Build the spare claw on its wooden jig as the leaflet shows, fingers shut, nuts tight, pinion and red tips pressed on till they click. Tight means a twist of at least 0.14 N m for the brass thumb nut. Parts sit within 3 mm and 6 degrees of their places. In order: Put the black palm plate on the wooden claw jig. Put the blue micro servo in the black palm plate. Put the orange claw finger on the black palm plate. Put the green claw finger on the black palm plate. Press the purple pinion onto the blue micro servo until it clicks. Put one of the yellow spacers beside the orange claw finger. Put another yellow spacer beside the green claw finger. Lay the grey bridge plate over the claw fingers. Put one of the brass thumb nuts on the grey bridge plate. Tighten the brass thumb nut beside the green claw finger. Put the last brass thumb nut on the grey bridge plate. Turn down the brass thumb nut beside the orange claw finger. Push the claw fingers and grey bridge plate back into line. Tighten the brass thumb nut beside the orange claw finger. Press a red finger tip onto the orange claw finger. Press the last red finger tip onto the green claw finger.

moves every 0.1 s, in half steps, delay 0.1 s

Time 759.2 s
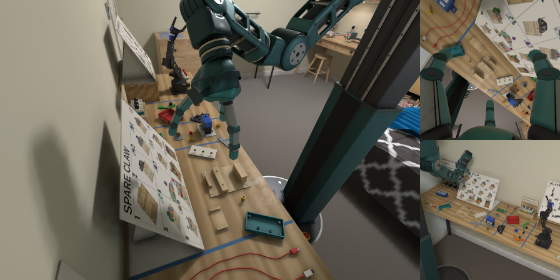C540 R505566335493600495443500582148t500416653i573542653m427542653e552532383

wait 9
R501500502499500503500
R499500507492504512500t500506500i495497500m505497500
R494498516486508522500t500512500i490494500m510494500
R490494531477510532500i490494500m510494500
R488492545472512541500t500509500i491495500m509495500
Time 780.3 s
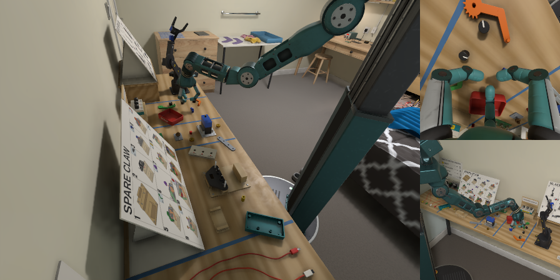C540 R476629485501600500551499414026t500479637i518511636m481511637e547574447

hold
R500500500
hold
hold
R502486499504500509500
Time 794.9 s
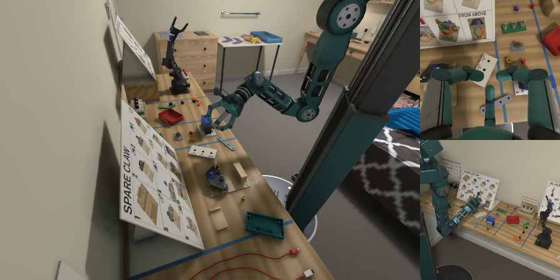C540 R506611403436575484517534592025t500479636i518510636m482510636e604601427

B551500500
B558500500
B558500500
B554500500
B546500500
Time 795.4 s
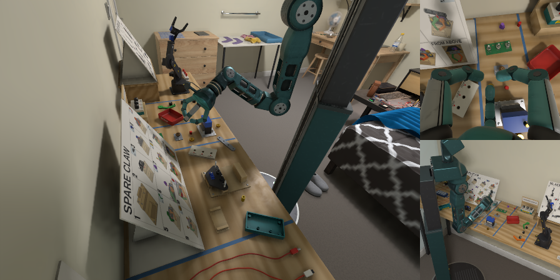C540 R477612415437576484517534592025t500479636i518510636m482510636e577601438

B534500500
B519500500
hold
hold
hold
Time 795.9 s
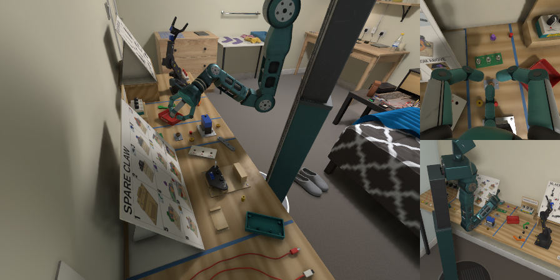C540 R468612419437576484517534592025t500479636i518510636m482510636e568601442

hold
hold
R502502539490516492500
R515498577480530485500
R523498604476538491500
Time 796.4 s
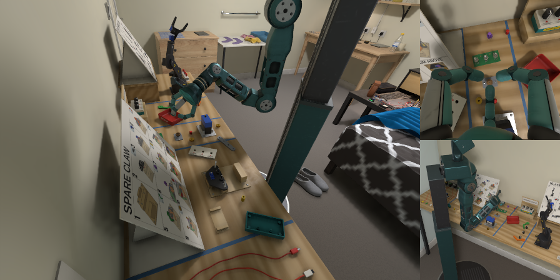C540 R470611426440578485529539587025t500479636i518510636m482510636e569601441

R523500619478542501500
R524502625482544504500
R522500626487544501500
R522500626491544500500
R521500624494544501500
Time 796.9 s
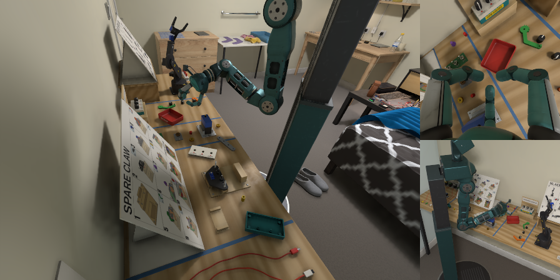C540 R476611460435576497558553562025t500479636i518510636m482510636e573600435

R522500626498544501500
R522500626501546497500
R522500626500548491500
R520502623496548482500
R516514613487544466500
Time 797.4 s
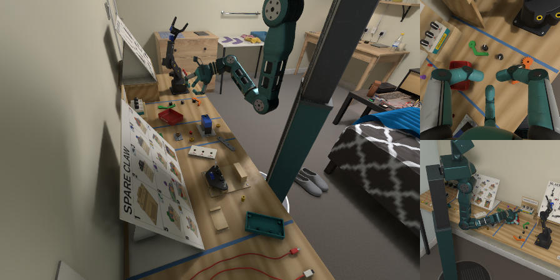C540 R482612491441579518579551535025t500479636i518510636m482510636e568601437

R512530600475540450500
R505548579467534441500
R502558558464528440500
R501554537471520451500
R502544519481512467500
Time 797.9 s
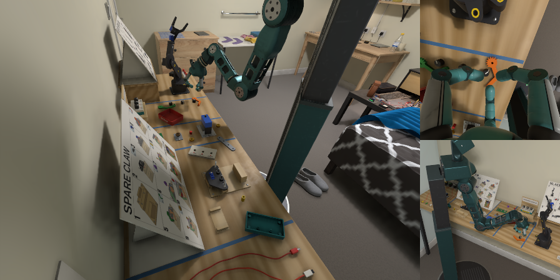C540 R485624512489599506599511498025t500479636i518510636m482510636e549598460

R501528506491504484500
R500512500498500495500
R500502500502500499500
hold
hold
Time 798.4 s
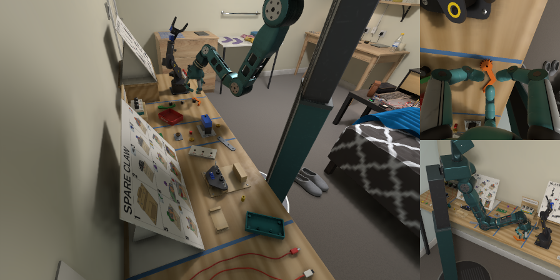C540 R486629513501600500600499494025t500479636i518510636m482510636e543595466

R502512499
R504526500
R504536500
R504538498
R502534499
